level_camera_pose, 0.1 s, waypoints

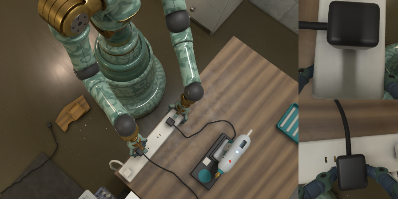R -24 884 45, 24 89 -38, -69 -12 -72, 19, tips 0 -12 93, 0 18 95. L 109 943 179, -28 90 -33, -76 0 65, 54, tips 0 33 96, 0 -32 96. Camera 964, 1 97 26, 100 -1 0
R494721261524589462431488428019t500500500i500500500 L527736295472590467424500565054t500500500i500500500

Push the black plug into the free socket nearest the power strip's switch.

R497722263527589463432491427005t500531476i500457450 L527737295472590468424500565039t500479498i500534491
